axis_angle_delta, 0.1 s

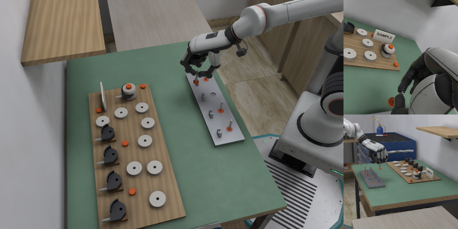R 189 -468 124, 12 -10 -99, 25 -96 13, 0, tips 25 52 155, 26 78 157, 9 62 101, -14 58 90, -30 56 81. Base. Camera 889 -112 827, -53 -36 -77, -55 84 -1

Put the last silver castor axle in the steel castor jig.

position: -2.0 2.5 -0.5; rotation: 0.24 0.02 0.97 4.6; thumb: 0.0 0.2 -0.1; index: 0.0 -0.2 0.0; middle: 0.0 0.0 0.1; ring: 0.0 -0.1 0.1; little: 0.0 0.1 0.1
base: 0.0 0.0 0.0
